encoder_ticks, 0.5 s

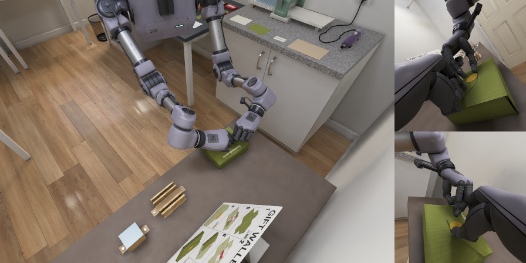R joints 46 -15 61 47 -88 -50, 614 58 61, -15 43 -89, 33 87 36, 14, tips 14 25 124, 22 66 126, 5 44 74, -11 40 66, -27 38 60. L joints 25 3 92 58 -73 -52, 619 105 47, 29 -45 -84, -45 71 -54, 0, tips 21 -44 80, 21 -49 125, 5 -44 75, -11 -40 66, -27 -37 60. Torso joints 443. Base. Camera 1057 -207 765, -59 20 -78, 35 94 -2
2574,1879,2741,2585,1047,1477,14,14,25,124,22,66,126,5,44,74,-11,40,66,-27,38,60,2337,2077,3092,2706,1216,1460,0,21,-44,80,21,-49,125,5,-44,75,-11,-40,66,-27,-37,60,443,0,0,2048

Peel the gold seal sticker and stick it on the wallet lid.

2574,1876,2740,2587,1051,1475,0,15,35,122,22,66,126,5,44,75,-11,40,65,-27,38,60,2335,2076,3091,2706,1216,1458,0,21,-44,81,22,-55,126,5,-43,75,-11,-40,66,-27,-37,60,443,0,0,2048
